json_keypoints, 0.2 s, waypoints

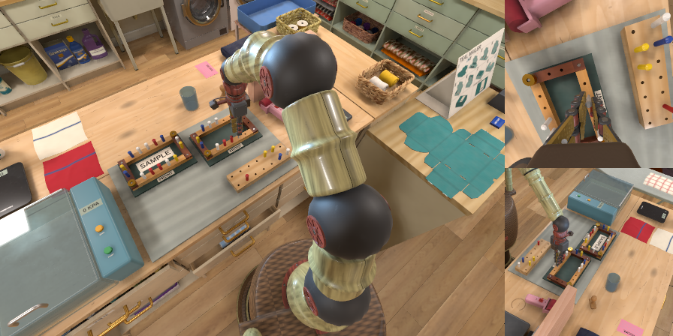R 660 93 93, 0 0 -100, -99 -15 0, 11. Camera 44 178 841, 49 -11 -86, -22 -97 0
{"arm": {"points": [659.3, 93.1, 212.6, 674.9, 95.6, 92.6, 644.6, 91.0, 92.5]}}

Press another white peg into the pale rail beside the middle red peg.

{"arm": {"points": [659.5, 93.4, 195.7, 669.7, 95.1, 75.7, 649.9, 92.1, 75.7]}}
